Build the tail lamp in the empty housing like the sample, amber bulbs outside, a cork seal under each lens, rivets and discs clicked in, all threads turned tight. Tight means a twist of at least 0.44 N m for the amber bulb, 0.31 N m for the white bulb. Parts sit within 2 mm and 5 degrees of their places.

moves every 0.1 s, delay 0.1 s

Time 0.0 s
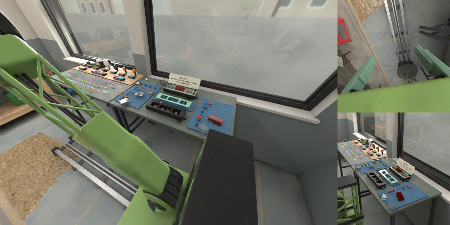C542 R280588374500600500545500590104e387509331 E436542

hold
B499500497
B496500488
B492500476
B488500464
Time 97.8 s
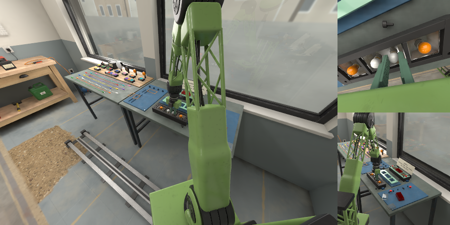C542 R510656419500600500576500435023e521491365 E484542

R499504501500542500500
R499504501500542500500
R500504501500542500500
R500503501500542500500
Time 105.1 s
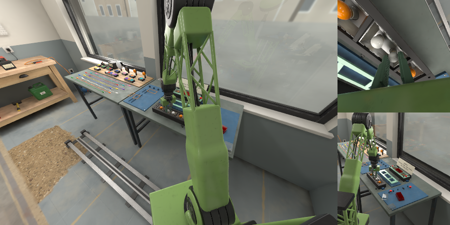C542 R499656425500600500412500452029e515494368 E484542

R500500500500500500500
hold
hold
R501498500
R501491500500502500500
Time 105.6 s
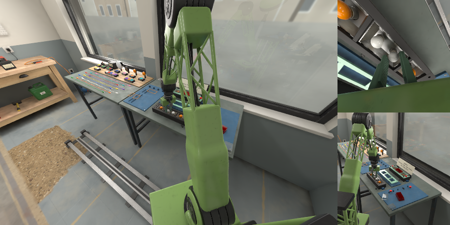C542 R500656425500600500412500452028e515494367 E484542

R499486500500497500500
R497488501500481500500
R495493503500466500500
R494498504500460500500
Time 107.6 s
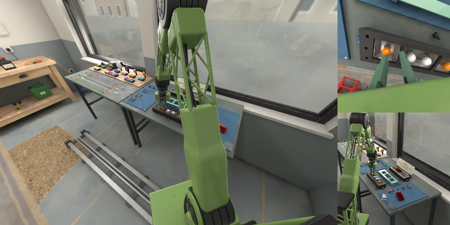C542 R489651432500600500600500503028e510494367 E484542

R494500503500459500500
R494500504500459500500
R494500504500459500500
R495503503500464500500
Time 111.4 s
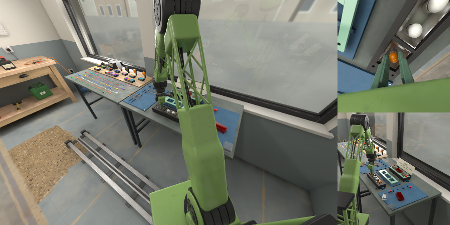C542 R485656435500600499529499404026e506498371 E484542

hold
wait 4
R500501499501502501500
hold
R500500500500501500500
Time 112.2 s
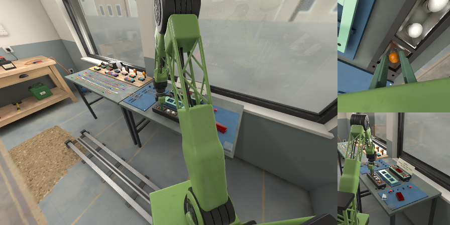C542 R485656434500600500527500404028e506498371 E484542

hold
hold
R500490500
R497481502500501500500
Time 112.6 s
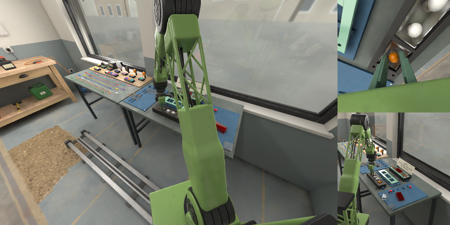C542 R485656434500600500527500404028e506498371 E484542

R483480511500504500500
R468486524499507500500
R457495533498510499500
R452502537499512499500
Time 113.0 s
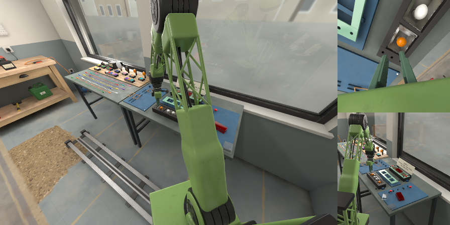C542 R473648444500600499518498402028e501500372 E484542

R449507539500512500500
R450506539500513500500
R450505539500513500500
R449506539500513500500
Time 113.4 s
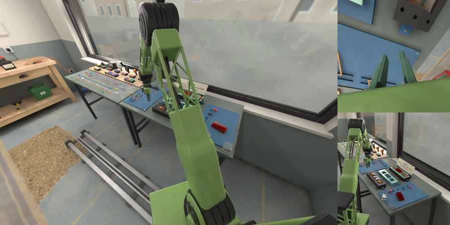C542 R454650458501600497501497400028e491509379 E484542

R449506539501513500500
R450506539502514500500
R453506537502513501500
R458505533502512501500
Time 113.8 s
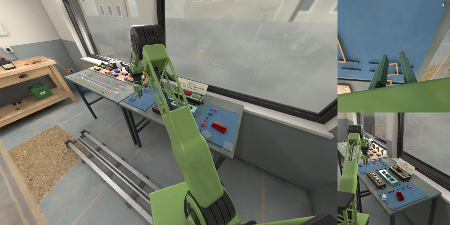C542 R433652475501600498481498402028e479524389 E484542

R469504525502509501500
R479502516501505501500
R491500508501502501500
R498501503501501500500
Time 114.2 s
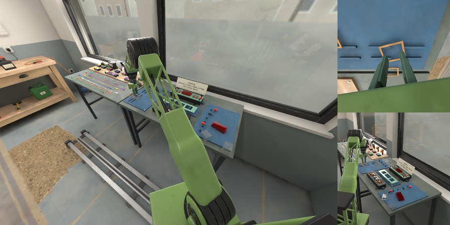C542 R421654484500600499470499405028e471536395 E484542

hold
hold
hold
hold
R500506500
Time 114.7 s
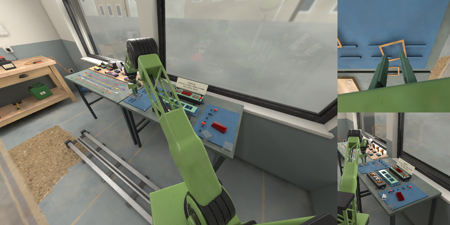C542 R421654484500600500469500405028e470536395 E484542

R500512500
R500516501
R501515501
R501512500
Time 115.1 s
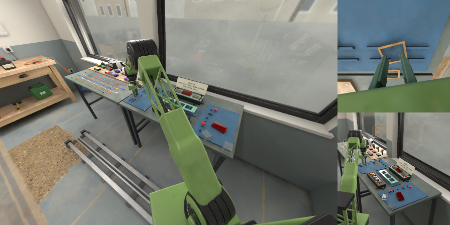C542 R421658484500600500469500405028e470538396 E484542

R500509500
hold
R500502500500500501510
hold
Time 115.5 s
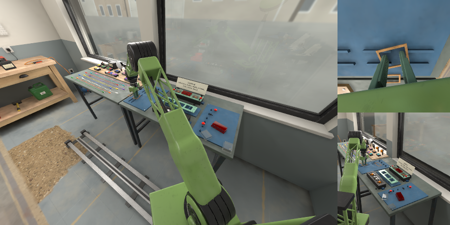C542 R421662484500600500470500405028e469540397 E484542

hold
hold
hold
hold
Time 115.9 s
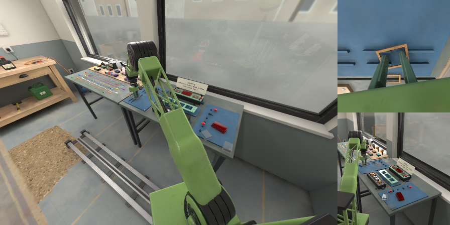C542 R421662484499600500470500405033e469540398 E484542

hold
hold
R502489498500499500500
R507479494499495500500
R524480480498485501500
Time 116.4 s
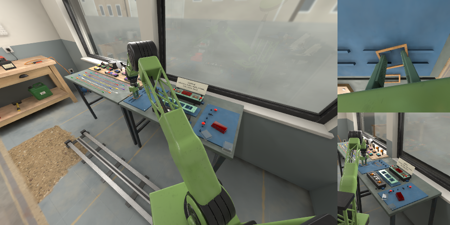C542 R421661484499600500470500405036e470539397 E484542

R540489468497475503500
R548492461498470504500
R548492461498469504500
R548493461499470504500
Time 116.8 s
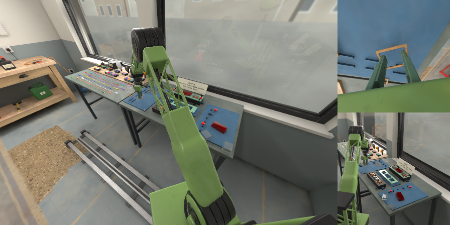C542 R436654472496600497502497400036e480524390 E484542

R549493461500471505500
R548492460500471505500
R548493462501471504500
R548493462502472504500
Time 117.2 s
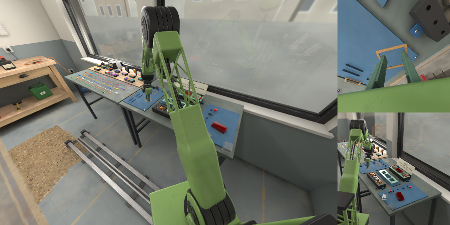C542 R456651456491599494545499410036e494509381 E484542

R548493462503473504500
R546493464504474503500
R540495469504477503500
R526503480502486502500
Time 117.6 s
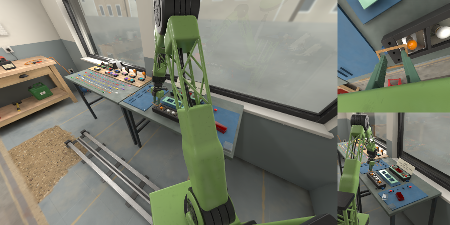C542 R477649439488599496576507436036e507498371 E484542

R511511491500494500500
R502510498
R500503500500499500500
hold
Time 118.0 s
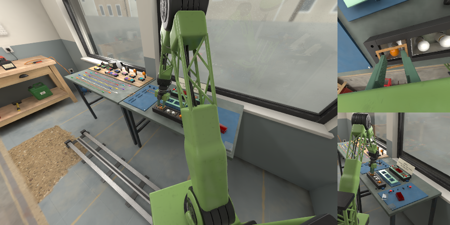C542 R484651434487599496584509447036e511496370 E484542

hold
hold
R500502500500500499500
R500504500500500498500
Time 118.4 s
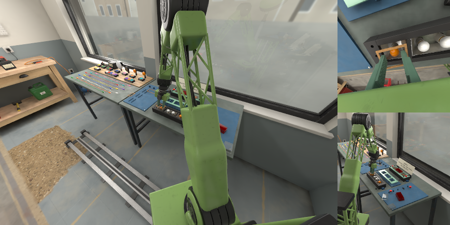C542 R484651434486599496584509447036e511496370 E484542

R500506500500500498500
R501506500
R501506501500500499500
R501505501
